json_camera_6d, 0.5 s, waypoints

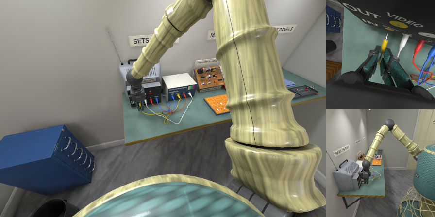R -153 -13 799, -2 65 76, 97 -17 17, 10. Camera 614, 0 -71 -70
{"arm": {"position": [-0.153, -0.013, 0.799], "rotation": [-0.241, -0.741, 0.627, 0.970, -0.173, 0.169], "gripper": 0.010}}

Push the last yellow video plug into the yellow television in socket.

{"arm": {"position": [-0.156, -0.021, 0.808], "rotation": [-0.240, -0.742, 0.626, 0.971, -0.172, 0.169], "gripper": 0.000}}
